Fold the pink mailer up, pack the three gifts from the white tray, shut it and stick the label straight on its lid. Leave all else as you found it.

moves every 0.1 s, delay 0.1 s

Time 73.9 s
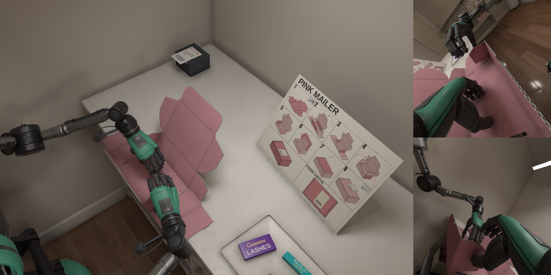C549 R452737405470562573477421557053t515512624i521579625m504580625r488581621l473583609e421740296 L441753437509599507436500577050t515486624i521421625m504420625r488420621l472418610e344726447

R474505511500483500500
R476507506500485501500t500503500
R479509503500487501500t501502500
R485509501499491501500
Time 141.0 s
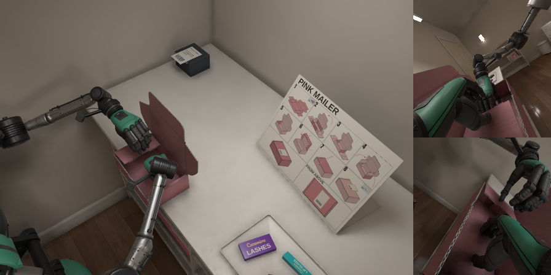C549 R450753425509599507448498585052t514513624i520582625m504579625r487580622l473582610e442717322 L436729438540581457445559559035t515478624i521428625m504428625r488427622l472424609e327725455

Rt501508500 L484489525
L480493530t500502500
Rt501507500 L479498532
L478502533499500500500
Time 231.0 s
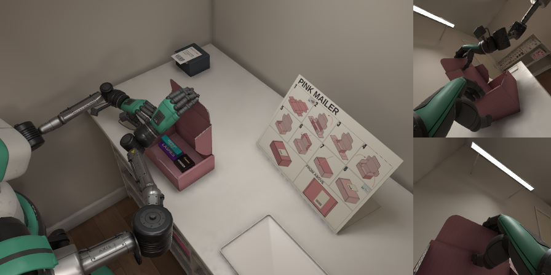C549 R478697461573522565530404499053t515517625i521588626m504583626r488593621l473598605e462698350 L442742472560568457446574541045t515483625i521423625m504422626r488422622l473420609e338731453

R499516502505502496500t500506499i500491500m500494499
R499517502505501496500t501511498i500487500m500491499r500496501l499497501
R497519501503501498500r500497501l499497501 Lm501512497
R496522499501500500500t501507499e496507502 Lm501513497
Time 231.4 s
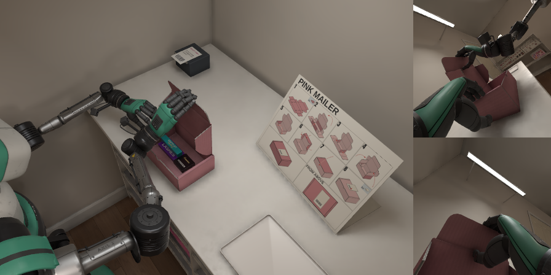C549 R476698460576512564522403493047t516525624i522588625m504585626r488596621l473600605e460700351 L442742472560568457446574541045t515483625i521423625m504422626r488422622l473420609e338731453

R493526496t500502499i499488500l499497502e498507499 Li500503499
R491522494499499503500t499496500i499493500m501495499r500499500l499498501
R488521491498499505500t500499500i500495500m501494499l499498501
R488520489497499505500t500499500r500499500 Lm501513498
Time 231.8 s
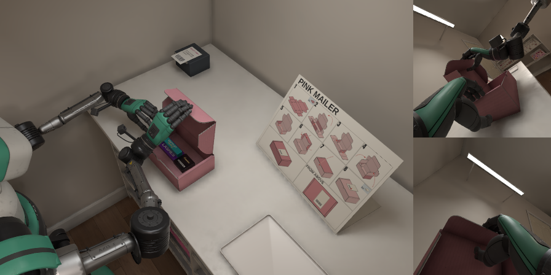C549 R473706458575514565524403493039t516527623i521579625m504582626r488593622l473597606e460703351 L442742472560568457446574541045t515483625i521423625m504422625r488422622l473420609e338731453

R487521488496499506500t500497501i500497500m500494499r500495500l500494502 Li499503500
R489518489495499505500t499492502i500499500m500496500r500489500l500491502
R493514493496499504500t499489502r500487499l499490502 Lm501514498
R497509496497500503500
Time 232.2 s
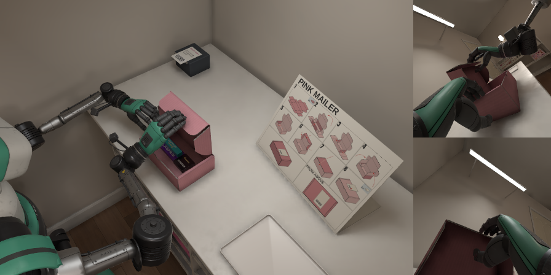C549 R467712453573521565529404498043t515522624i521579626m505582626r488586622l473588609e461706347 L442742472560568457446574541046t515483625i521423625m504422625r488422622l473420609e338731453

R500506499t500495500m499494499l500496500 Li500503500
Rr500495500l501496500
Rm499493499r499495500
Rm499492499r499495500
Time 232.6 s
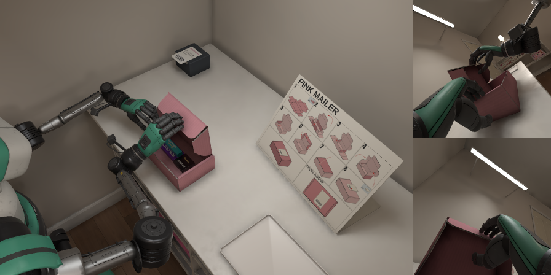C549 R466713452573523565531405500049t515515625i521578626m504582626r488581622l473581609e461707347 L442742472560568457446574541045t515483625i521423625m504422625r488422622l473420609e338731453

Rr500495500 Lm501515497
Rm500492499
Rr500496500
Rm500492498
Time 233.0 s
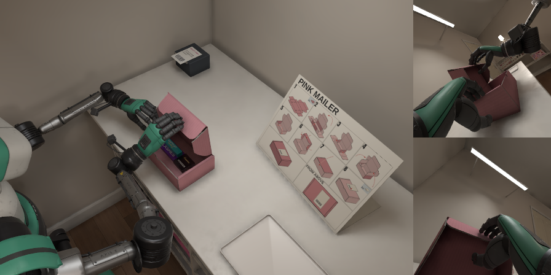C549 R466713452573523565531405500049t515515625i521578626m504580626r487579622l473581609e461707347 L442742472560568457446574541045t515483625i521423625m504422625r488422622l473420609e338731453

R502503502499499501500 Li500502500
R500502504498497500500
R498499507497495498500t500499500i500501500m500494499r500499500l500502500 Lm500515497
R495495512494491496500e506487499
R492492516492488494500t500497500i500503500m500498499r501502499l500502500e507482498
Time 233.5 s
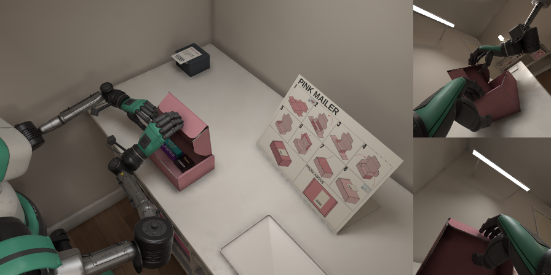C549 R465713454570523568528404503048t515515624i521579626m503577625r487577622l473582609e462704346 L442742472560568457446574541045t515483625i521423625m504422625r488422622l473420609e338731453

R490490519492487493500t500498500i500502500m501499500r501502499e506481500 Lm501516497
R488491522493489494500m501501500r501503500
R485494524495492496500m501501500r500503500
R483497525497495498500m500501500
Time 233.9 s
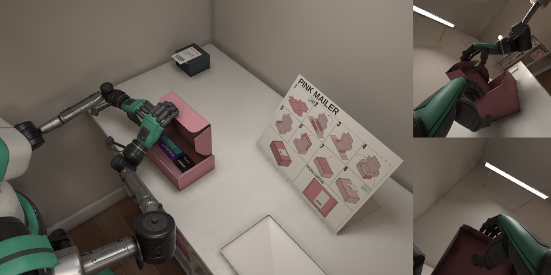C549 R461709460562524575518403516051t515513624i521581626m504578625r488579621l473583609e464699347 L442742472560568457447574541045t515483625i521423625m504422625r488422622l473420609e338730453

R484499522498497499500
R487500518e489499516
R491501512m501500500e492498512
R495501508m501500500
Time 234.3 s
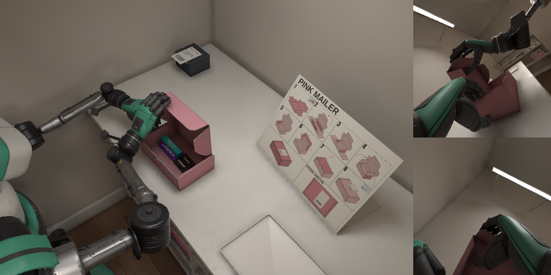C549 R454708469559525577515403520052t515513624i521581626m504580625r488582621l473583609e460698353 L442742472560568457447574541045t515483625i521423625m504422625r488422622l473420609e338730453

Rm501500500
Rm500499500 Li500501501
Rm499499500
Li500501500m500516496
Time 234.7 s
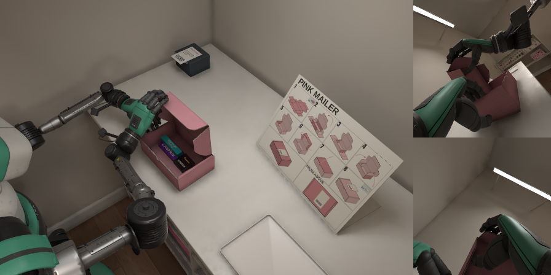C549 R453708471559525577515403520053t515513624i521581626m505581625r488582621l473583609e458698355 L442742472560567457447574541045t515483625i521423626m504422625r488422622l473420609e338731453

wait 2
Rm500498500
Lm501517496
R501502502
hold
R500502502
hold
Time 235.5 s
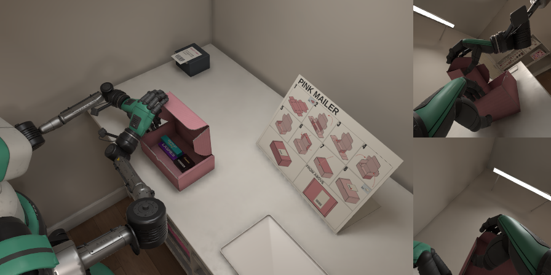C549 R452708471559525577515403520053t515513624i521581626m504582625r488582621l473583609e458698355 L442742472560568457447574541045t515483625i521423626m504422625r488422622l473420609e338731453

Rm500497500
Rt500499500i500501500m500498500l500501500
R502501500499501501500
R503500498497503503500r500501500l500501500
R506498494494506505500t500499500i500501500m501499499l500501500
R509496490491508508500
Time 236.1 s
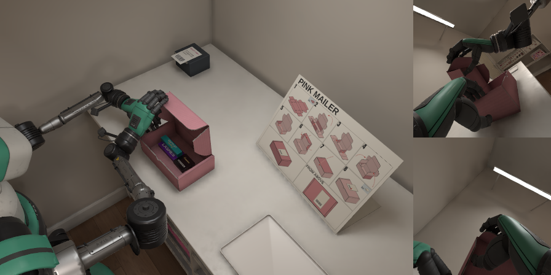C549 R453708470559527576517404521054t515512624i521582626m504582626r488582621l473584609e458698355 L442742472560567457447574541045t515483625i521423626m504422625r488422622l473420609e338731453

R512492487489507510500t500497500i500503500m501502499r500503500l500503500
R513489486487504511500t500499500i500501500m500501500r500501500l500501500e513486486
R514485486486500511500t500494500i500505500m500506500r500505500l500504500e517481481
R514482486485496512500t500498500i500501500m499502501r500501500l500502500e518479477
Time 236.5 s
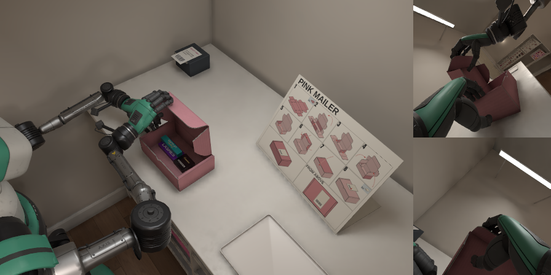C549 R457705464560548564533412535058t515511624i521584626m505583625r488584621l473586609e464693349 L442742472560567457447574541045t515483625i521423626m504422625r488422622l473420609e338730453

R515481486485494512500t500493500i500506500m499507501r500506500l500505499e517479475 Li500500499
R515480487486493512500t500498500i500501500m500501500r500502500l500501500e515477476
R515485490485494512500t500493500i500506500m500506500r500507500l500505498
R516490494484495512500t500498500i500502500m500502500r500502500l500502499
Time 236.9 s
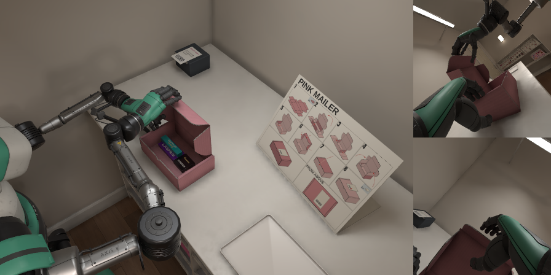C549 R462698458545569556543428555068t515505625i521588626m504588625r488589621l473591609e470685339 L442742472560567457447574541045t515483625i521423625m504422625r488422622l473420609e338731454

R516495497484495512500t500493500i500507500m500507500r500507500l500506498
R516499499484495512500t500498500i500502500m500502500r500502500l500502499 Li500501501
R516500500484496512500t500493500i500507500m500507500r500507500l499505498
R517501501483496511500t501498500i500502500m500502500r500502500l499502499
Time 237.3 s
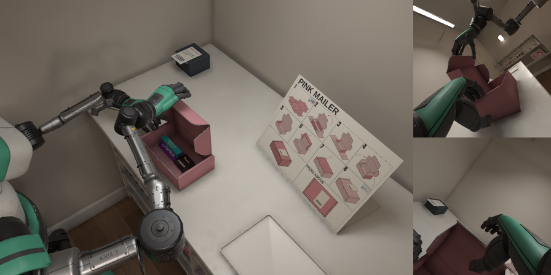C549 R467696456531585543548447570079t514500625i521594626m504594626r488594621l473595607e471680337 L442742472560567457447574541045t515483625i521423625m504422625r488422622l473420609e338731454

R514507501483496511500t501495500i500505500m500506500r500506500l499504498e495487509
R511515501484497511500m500503500r500503500l500502499
R503520497485498510500t500497500i500503500m500504500r500504500l500502499
R494524492487499509500t500498500i500502500l500502499 Lm500517497
